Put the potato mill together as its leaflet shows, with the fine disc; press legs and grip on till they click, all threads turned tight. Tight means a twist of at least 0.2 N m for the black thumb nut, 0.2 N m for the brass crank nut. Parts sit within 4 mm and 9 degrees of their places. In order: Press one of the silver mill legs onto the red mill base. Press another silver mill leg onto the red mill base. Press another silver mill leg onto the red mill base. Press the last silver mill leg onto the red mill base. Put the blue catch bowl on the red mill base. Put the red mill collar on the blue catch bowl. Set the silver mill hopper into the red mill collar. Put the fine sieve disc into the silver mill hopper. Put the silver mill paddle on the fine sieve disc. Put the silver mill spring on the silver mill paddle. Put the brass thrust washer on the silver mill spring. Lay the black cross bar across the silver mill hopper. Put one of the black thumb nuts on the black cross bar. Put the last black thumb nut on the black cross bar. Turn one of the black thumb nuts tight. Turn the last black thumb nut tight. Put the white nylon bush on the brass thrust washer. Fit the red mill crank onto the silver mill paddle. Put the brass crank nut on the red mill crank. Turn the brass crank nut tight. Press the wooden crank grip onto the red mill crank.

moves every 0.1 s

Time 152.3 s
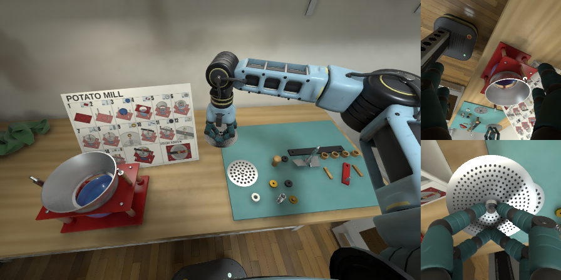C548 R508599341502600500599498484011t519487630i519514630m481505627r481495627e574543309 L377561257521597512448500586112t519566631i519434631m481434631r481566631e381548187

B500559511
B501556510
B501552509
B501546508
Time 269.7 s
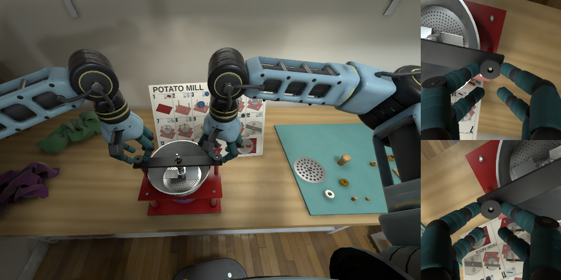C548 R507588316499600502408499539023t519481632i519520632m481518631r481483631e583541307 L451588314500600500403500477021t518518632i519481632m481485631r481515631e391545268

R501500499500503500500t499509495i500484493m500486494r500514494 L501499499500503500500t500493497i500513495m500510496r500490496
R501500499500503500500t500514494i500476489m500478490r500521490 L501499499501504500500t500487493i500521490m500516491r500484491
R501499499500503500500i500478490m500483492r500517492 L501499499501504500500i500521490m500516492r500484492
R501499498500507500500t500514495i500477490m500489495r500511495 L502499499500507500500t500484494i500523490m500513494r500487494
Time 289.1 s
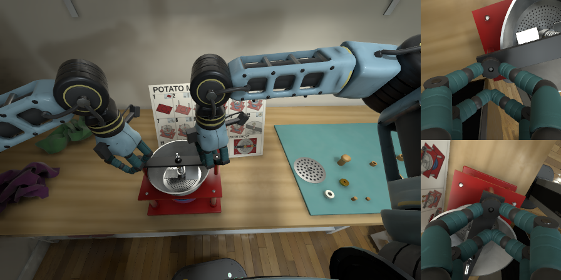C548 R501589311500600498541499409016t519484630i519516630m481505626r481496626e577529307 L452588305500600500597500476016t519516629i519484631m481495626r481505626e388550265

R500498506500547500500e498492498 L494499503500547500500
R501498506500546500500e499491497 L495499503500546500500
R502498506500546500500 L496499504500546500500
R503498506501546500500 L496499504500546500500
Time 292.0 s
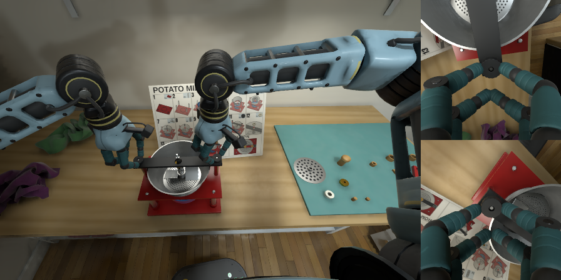C549 R502589316499600500424499435023t517481630i519520631m481508627r481493627e578525304 L448589310499600499488499401017t520517630i519484631m481495626r481505626e389551266

R496500489500432500500t501495500i500507500m500513503r500486503 Li503543467
R498500492500452500500i500503500m500512503r500487503e497506503 Li503543467
R500500495500475500500m500508502r500491502e498501501 Li503543467
R500499497i500499500 Li503543467
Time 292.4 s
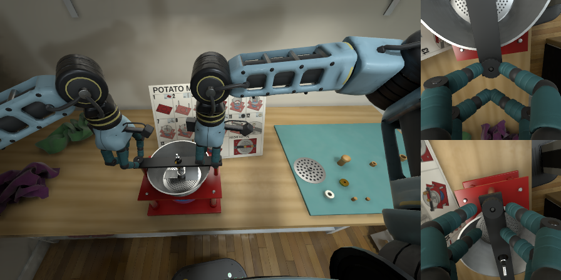C549 R500589313499600499488499401034t518476630i519526631m481521630r481479630e577527306 L448589310499600499488499401017t520517630i519484631m481495626r481505626e389551265

Rt500500501m500503501r500497501 Li503543467
Li503543467
Rt500505500i500495500m500495500r500504500 Li503543467
R501499499500501500500t500511500i500489500m500489500r500511500 Li503543467
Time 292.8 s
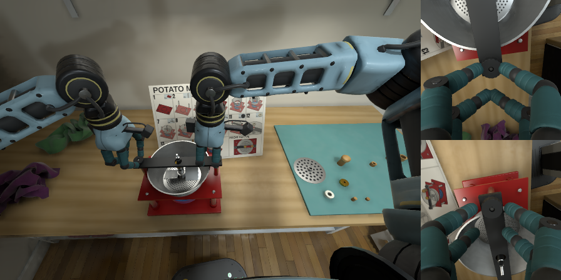C549 R500589313499600499489499401029t518478631i519523631m481522631r481478631e576527306 L448589310499600499488499401017t520517630i519484631m481495626r481505626e389551265

R501498498500502500500t500506500i500494500m500495500r500505500 Li504543467
R501498499500503500500t500508497i500487496m500487496r500512496 Li504543467
R501499499500504500500t500517492i500473487m500475487r500525488 Li504543467
R501499499500504500500t500527484i500460473m500462474r500537475 Li504543467
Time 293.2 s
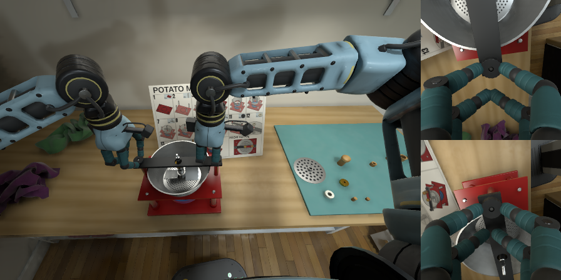C549 R500589313499600499485499401018t518484630i519518631m481505626r481494626e577527306 L448589310500600499488499401017t520517630i519484631m481495626r481505626e389551265

R501499499500504500500t500527484i500458471m500468476r500532477 Li504543467
R501498499501503500500t500529484i500457470m500470478r500529478 Li504543467
R501498499501506500500m500471478 Li504543467
R502498501500520500500 Li504543467
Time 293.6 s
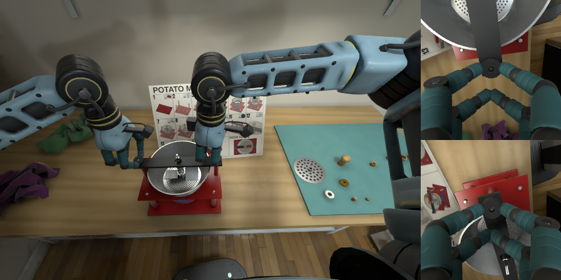C549 R500589313499600499481499402016t518485629i519517630m481504626r481495626e577527305 L448589310499600499488499401017t520517630i519484631m481495626r481505626e389551265

R503498504500536500500 Li504543467
R504498505500547500500 Li504543467
R505498506500552500500 Li504543467
R506498505500554500500 Li504543467
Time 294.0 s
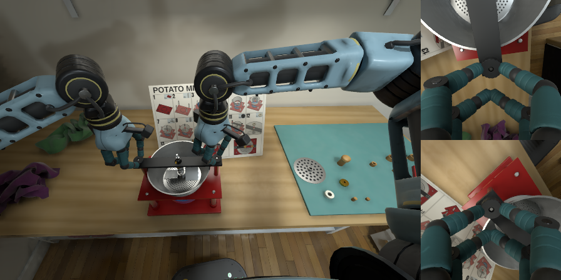C549 R502589315498600499432498427016t516485629i519517630m481504626r481495626e578525305 L448589310499600499488499401017t520517630i519484631m481495626r481505626e389551265

R507498504500552500500 Li504543467
R506498502500537500500 Li505543467
Li505543467
Li505543467
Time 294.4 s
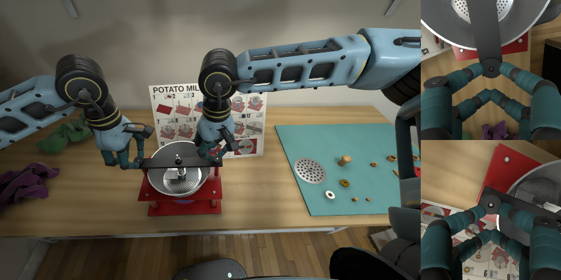C549 R503589317498600500409498458013t516487629i519516630m481504626r481495626e579524303 L448589310500600499488499401017t520517630i519484630m481495626r481505626e389551265

R503499495500501499500t503526485i499459470 Li505543467
Re498497499 Li505543467
Li505543467
Li505543467
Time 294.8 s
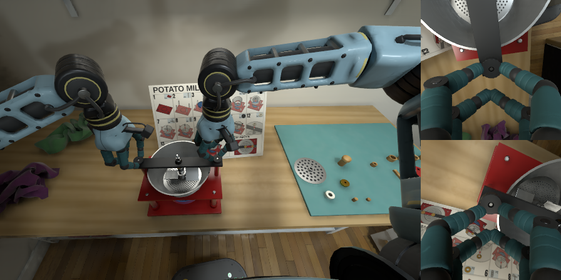C549 R503589317498600501409498459013t517487629i519516630m481504626r481495626e579523302 L448589310500600499488499401017t520517630i519484630m481495626r481505626e389551265

Ri499459470 Li505543467
Rt502520490i499467480m500477484r500523485 L501499498501501500500t499477489i504535478m500523484r500477484
R502498494500497499500t501507497i499487495m500492496r500508496 L500498498501497500500t499492497i502513495m500509496r500491496
R502497494500493499500t500499500i500501500m500501500r500499500 L500497497500494500500t500501500i500499500m500499500r500501500
R502497494t500497500i500503500m500503500r500497500 L501497497500495500500t500503500i500497500m500497500r500503500
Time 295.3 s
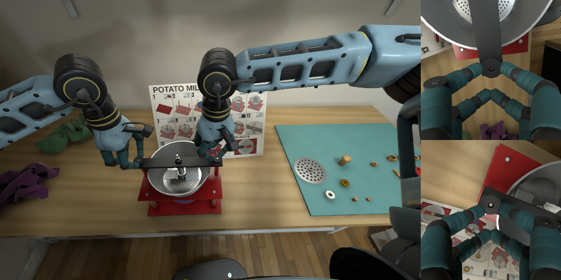C549 R503588316498600501410499457016t516485630i519517630m481505627r481494627e579522303 L448588310500600499491499400019t520518630i519483631m481494627r481506627e389551265

R502494495499496500500t500496500i500505500m500505500r500496500 L501494498500497500500t500505500i500495500m500495500r500504500
R502483496t501489501i500511500m500515503r500486503e499500500 L501481498t499514501i500487500m500482503r500518503e502488502
R504472497500498500500t502487501i500511500m500517504r500484504e503492495 L498467498500496500500t499511501i500486500m500481504r500520504e501475500
R519469497500492500500t502491501i500506501m500515504r500485504 L489456497500482501500t499507500i500491500m500483503r500518503e498463493
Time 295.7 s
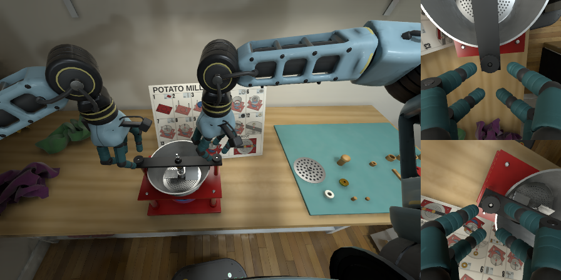C548 R503585316498600500411499454031t517478630i519524631m481514628r481486628e579522303 L448585310500600499494499400036t520527631i519475631m481485628r481515628e389547266

R536475495500484500500t502497500i500501500m500510502r500490502 L479454496500464502500t499501500i500497500m500489502r500511502e495461486
R553495493500478500500t501501500 L470465494499448503500e491468479
R563517491500474499500 L466480492499440503500e489481477
R567532491500472499500m500502500 L462492492498436503500r500502500
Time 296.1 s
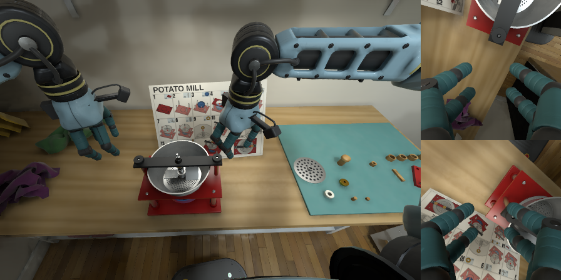C548 R518580315498600501424499435040t519472631i519528631m481526631r481474631e594524297 L439571308498600498546499411045t519530631i519469631m481471631r481529631e386536259

R567537490500472498500 L461497492497435503500m500499500
R567538490500472498500 L460498492497434503500
R567539489500472498500r500499500 L460499492496434503500
R567539489500471498500 L460499492496434502500
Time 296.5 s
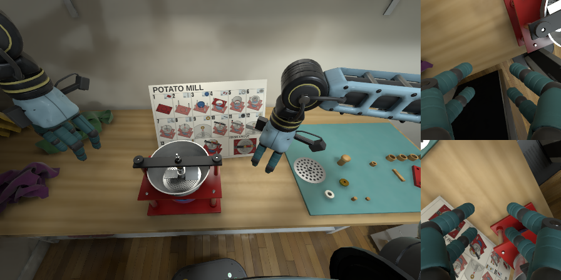C549 R541593312498600500449499414039t519473631i519527631m481527631r481473631e613537283 L425570306499600493595499470045t518530631i519469631m481470631r481530631e381537251

R567539489500471498500 L461499492496435501500
R567538490500471498500 L460499492496435500500e490504475
R567538489500472498500 L460499491496434500500e491504475
R567538489500472498500 L460498491497434499500e491505472
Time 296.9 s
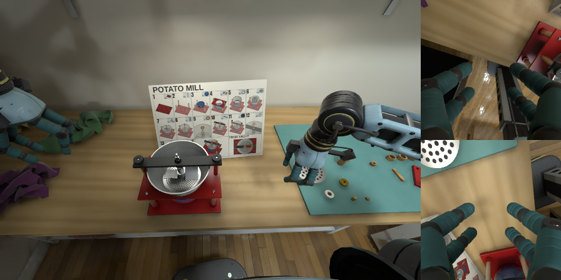C548 R561604310498600500477499403039t519473631i519527631m481527631r481473631e625550262 L413569304505599490593499537045t518530631i519469631m481470631r481530631e377538242

R567539489501472498500e507526438 L460499491497434499500
R567539489501472498500e502521442 L460499491498435498500
R565537490501473499500e498516450 L461499492498436498500
R555531491500477498500e497511463 L465499492499442498500
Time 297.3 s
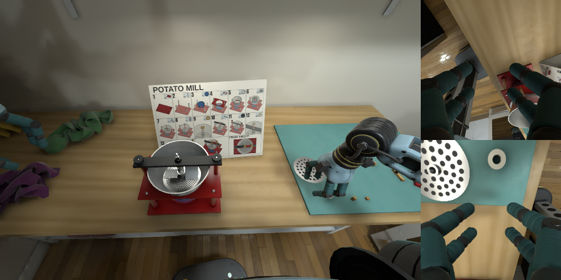C548 R587619307499600500513500401039t519473631i519527631m481527631r481473631e627558241 L397569301515599496529499596045t518530631i519469631m481470631r481530631e375541233

R542524493500482498500 L470498493499451498500
R525514495500489498500 L481499495500468499500
R512507497
L498500499
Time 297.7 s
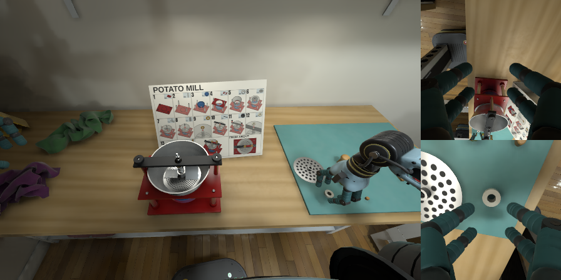C548 R598625306500600500529500404039t519473631i519527631m481527631r481473631e626560235 L390569299518598503484500599045t518530631i519469631m481470631r481530631e374543227

hold
L500500499500500500500
R500501499
R500509499501499500500
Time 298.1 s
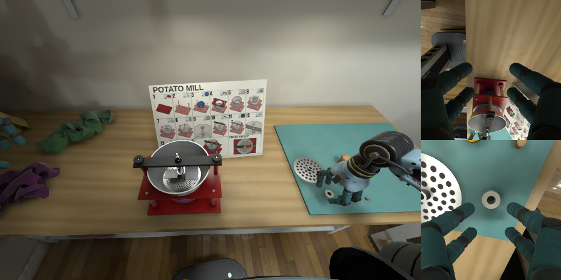C548 R598626305500600500530500404039t519473631i519527631m481527631r481473631e626560235 L389569299518598503483500599045t518530631i519469631m481470631r481530631e374544227

R500517499
R500521499
R501518499
R500511499
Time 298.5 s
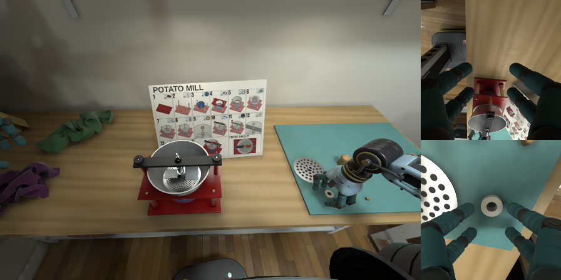C548 R598632305500600500530500405039t519473631i519527631m481527631r481473631e626559236 L389569299518598503483500599045t518530631i519469631m481470631r481530631e374544227

R500505499
R500501499
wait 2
R501499499500499500500t500511500i500489500m500489500r500511500
R501499499500498500500
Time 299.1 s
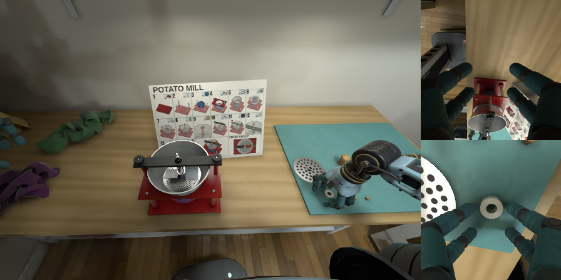C548 R598633305500600500531500405036t519474631i519526631m481526631r481474631e626559237 L389569299518598503484500599045t518530631i519469631m481470631r481530631e374544227

R501500499500497500500t500510500i500489500m500489500r500511500
R500500499500496500500t500502499i500495499m500496499r500504499
R500500499500496500500t500505498i500491497m500493498r500506498
R500500499500497500500t500507497i500487495m500491496r500509496
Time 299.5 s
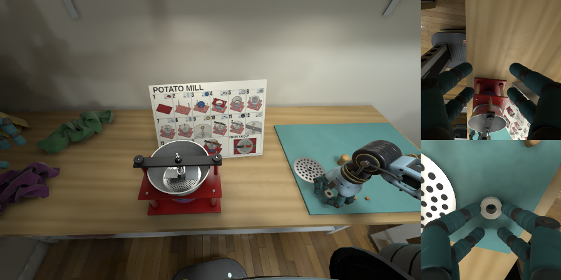C548 R598633305500600500535500406023t519481631i519520631m481516630r481484630e626559237 L389569299518598503484500599045t518530631i519469631m481470631r481530631e374544227

R500500499500497500500
R500499499500497500500t500510497i500486495m500493497r500507497
R500498499r500504499
R500494499
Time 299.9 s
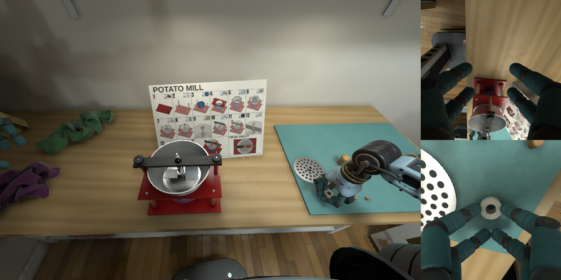C548 R598633305500600500537500407022t519481631i519519631m481508627r481492627e626559237 L389569299518598503484500599045t518530631i519469631m481470631r481530631e374544227

R500482499500499500500e499504494
R498467499
R491450499500497501500
R481438499500495500500
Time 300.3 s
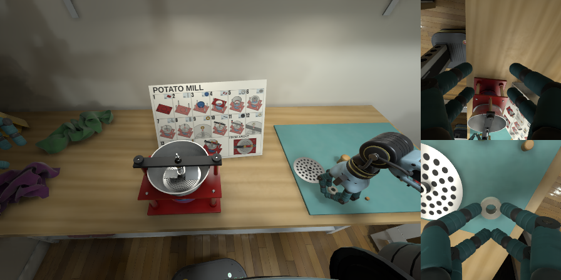C548 R597623305500600500539500408022t519482631i519519631m481507627r481493627e626560235 L389569299518598503484500599045t518530631i519469631m481470631r481530631e374544227

R467435500500490500500e503498516
R454440500500486500500e503494532
R442452500499482500500e503489546
R434462500499480500500
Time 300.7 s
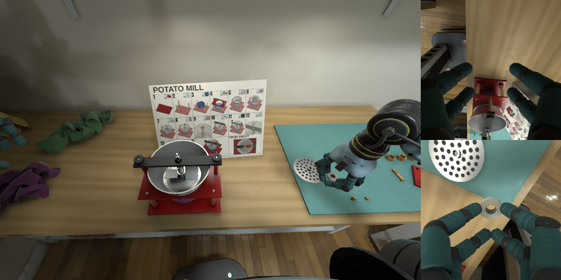C548 R583603306500600501552501414022t519482631i519519631m481507627r481493627e627558243 L389569300518598503484500599045t518530631i519469631m481470631r481530631e374544227

R428470500499479500500
R425474500499478501500
R423477500499478501500
R423478500499477502500
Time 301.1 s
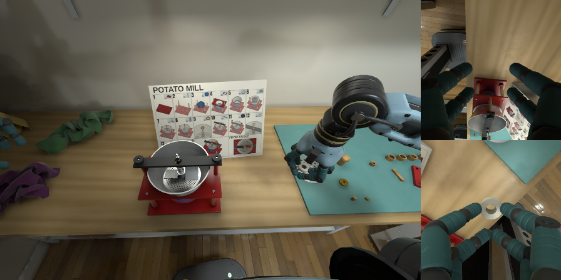C548 R562594306501600501569500428022t519482631i519519631m481507627r481493627e623547267 L389569299517598503484500599045t518530631i519469631m481470631r481530631e374544227

R423478500499477502500
R423478500499477502500e448460564
R423478499499477501500e440462558
R423478499500478501500e435465549
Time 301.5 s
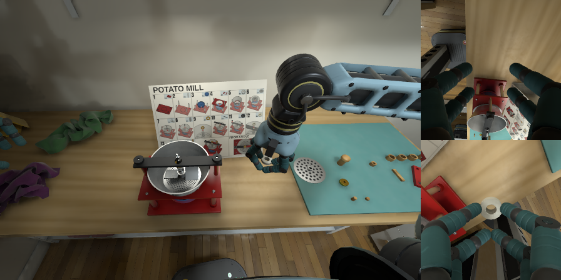C548 R532586306501600500588499452022t519482631i519519631m481507627r481493627e606532290 L389569299517598503484500599045t518530631i519469631m481470631r481530631e374544226

R423477499500478502500
R423477500500478502500
R423478500500477502500
R423479500500477502500
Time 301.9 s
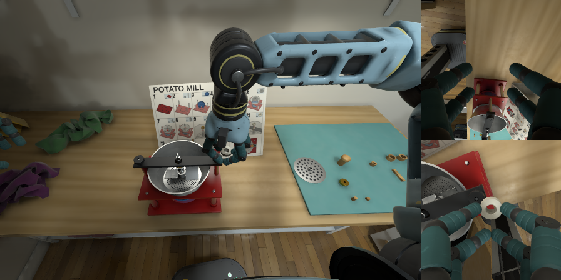C548 R506577307502600500597498477022t519482631i519519631m481507627r481493627e582524303 L389569299517598503484500599045t518530631i519469631m481470631r481530631e374544226

R424481500500477502500
R429485499500479502500e430493506
R448500498500485502500
R471515498500491502500
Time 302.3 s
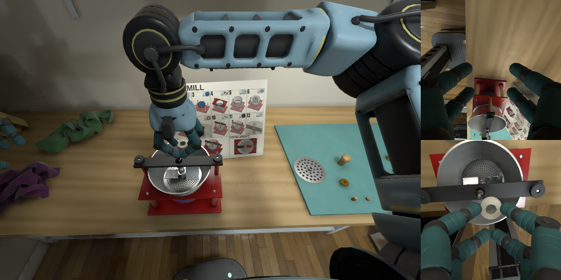C548 R482573307501600499600499501022t519482631i519519631m481507627r481493627e558521306 L390569299518598503483500599045t518530631i519469631m481470631r481530631e375544226

R489519499
R498513500
hold
hold
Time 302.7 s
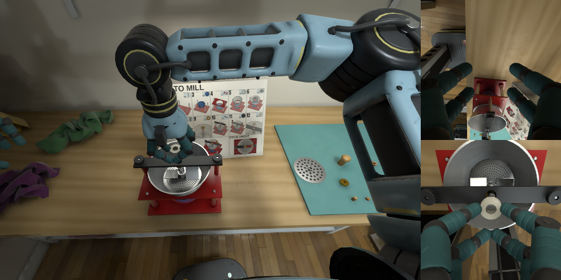C548 R479578307500600499600500505022t519482631i519519631m481507627r481493627e555523307 L390569299517598503484500599045t518530631i519469631m481470631r481530631e374543226

R500500498
hold
hold
hold
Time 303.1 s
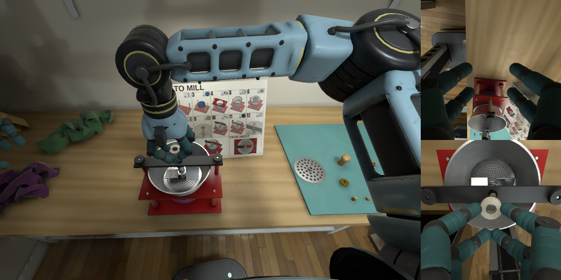C548 R479578307500600499600500505022t519482631i519519631m481507627r481493627e556523307 L390569299518598503483500599045t518530631i519469631m481470631r481530631e375544226

hold
R502500499
R503500499
hold
hold
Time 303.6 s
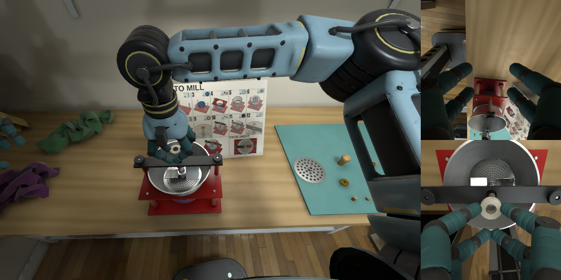C548 R479578307500600499600500505022t519482631i519519631m481507627r481493627e556523307 L390569299518598503484500599045t518530631i519469631m481470631r481530631e375544226

hold
hold
R501502500501500499500
R501505500502500499500
R501508500
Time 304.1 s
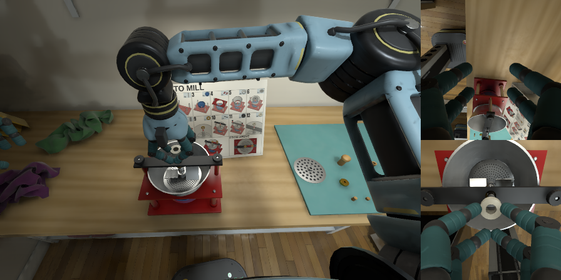C548 R479579307501600500600499505022t519482631i519519631m481507627r481493627e556523307 L390569299518598503484500599045t518530631i519469631m481470631r481530631e375544226

R501511500502500500500
R502513499
R502514499
R501513499
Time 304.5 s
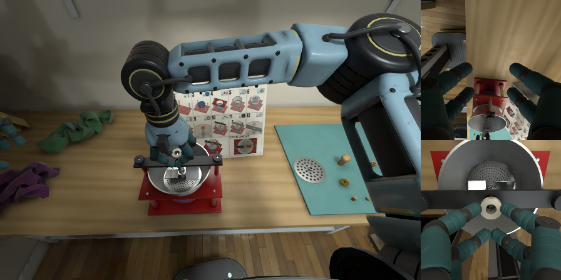C548 R479583307501600501600499505022t519482631i519519631m481507627r481493627e556525307 L390569299518598503484500599045t518530631i519469631m481470631r481530631e375544226

R501512499
R501510499
R501508499
R501507499
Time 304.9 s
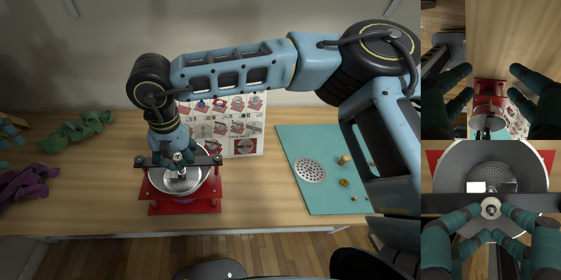C548 R479587307501600501600499505022t519482631i519519631m481507627r481493627e555526308 L390569299518598503484500599045t518530631i519469631m481470631r481530631e375544226

R501507499
R501505499
hold
hold
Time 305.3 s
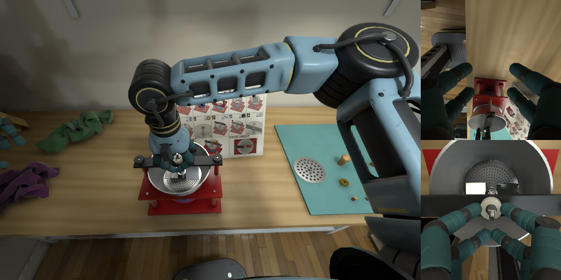C548 R479589307501600502600499505022t519482631i519519631m481507627r481493627e555527308 L390569299518598503484500599045t518530631i519469631m481470631r481530631e375544226

hold
Rt500506499i500489497m500499500
Rt500502500i500496499r500501500
Rt500499500i500501500m500501500r500499500
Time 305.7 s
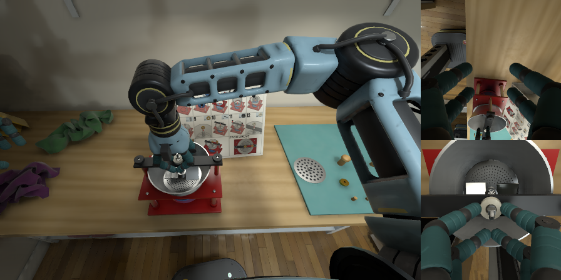C548 R479589307501600502600499505023t519481631i519519631m481507627r481493627e555527308 L390569299518598503484500599045t518530631i519469631m481470631r481530631e375544226

Rt500497499i500503500m500503500r500497500
Rt500495499i500505499m500505500r500494500
Rt500492500i500508500m500513503r500486503
Rt500495500i500505500m500514503r500486503
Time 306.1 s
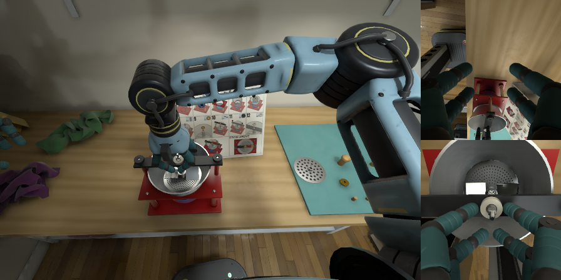C548 R479589307501600502600499505030t519477630i519523631m481511627r481489627e555527308 L390569299518598503484500599045t518530631i519469631m481470631r481530631e375544226

Rt500498501m500513503r500488503
Rr500492501
Rm500505501r500495501
R502496499
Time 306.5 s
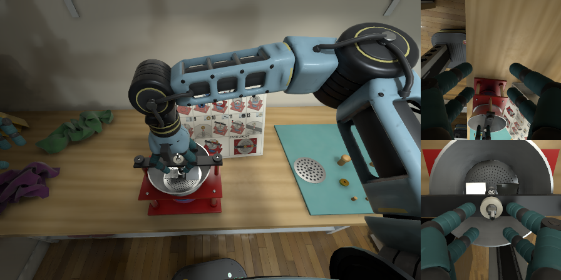C548 R479589307501600502600499505037t519474631i519527631m481525631r481475630e555527308 L390569299518598503484500599045t518530631i519469631m481470631r481530631e375544226

R502484499
R503468500
R508452503
R517447508500501500500m500501500
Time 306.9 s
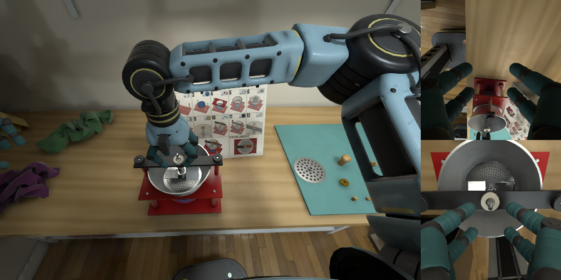C548 R480580307501600502600499505037t519474631i519527631m481526631r481474631e556524307 L390569299518598503484500599045t518530631i519469631m481470631r481530631e375544226

R535465519500502500500
R553492530499504500500
R565515537499505499500e555513498
R569525539499505499500e556517495
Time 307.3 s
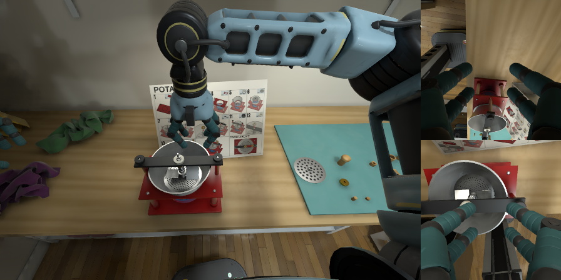C548 R494573316500600501600500501037t519474631i519527631m481526631r481474631e571524306 L390569299518598503484500599045t518530631i519469631m481470631r481530631e375544227

R568529538500505499500e554519491
R567530537500504499500e551521488
R567530537500504499500
R568530538500504499500
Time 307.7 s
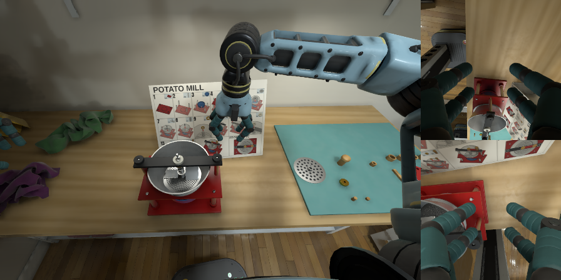C548 R517583330500600500600500496037t519474631i519527631m481527631r481474631e589530303 L389569299518598503483500599045t518530631i519469631m481470631r481530631e374544226

R569531539500505499500
R569531539501505499500
R568531539501505499500
R568531538501505499500
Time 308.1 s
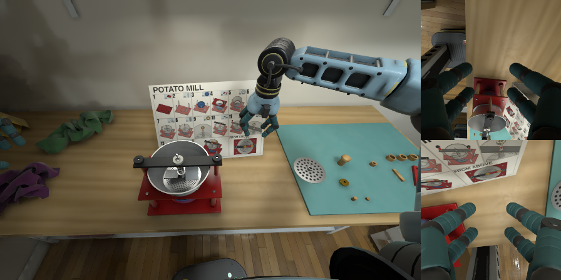C548 R539593344500600500599500490037t519474631i519527631m481527631r481474631e600538297 L389569299518598503484500599045t518530631i519469631m481470631r481530631e374544226

R568530538500505499500e515514490
R568531538500505499500e510511493
R568531538501504499500
R564532536501504499500
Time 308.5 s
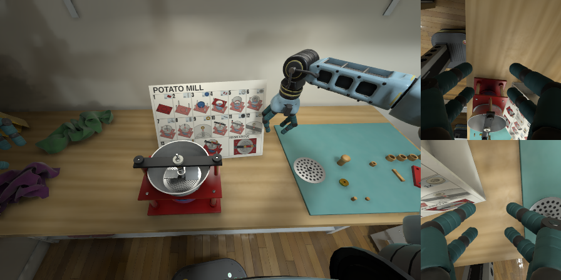C548 R559603356500600499599500485037t519474631i519527631m481527631r481474631e605543294 L389569299518598503483500599045t518530631i519469631m481470631r481530631e374544226

R548534526501503499500
R529533515
R513524506
hold
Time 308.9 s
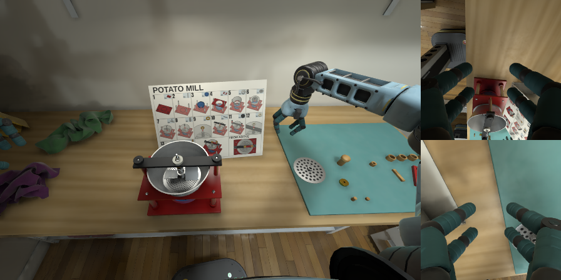C549 R574615365500600499598500482037t519474631i519527631m481527631r481474631e604547295 L389569299518598503484500599045t518530631i519469631m481470631r481530631e374544226

hold
hold
hold
hold
hold
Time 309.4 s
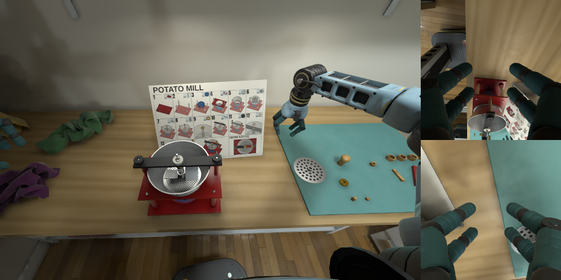C548 R575616365501600500598499482037t519474631i519527631m481527631r481474631e604547295 L389569299518598503484500599045t518530631i519469631m481470631r481530631e374544226

hold
R499500499
hold
hold
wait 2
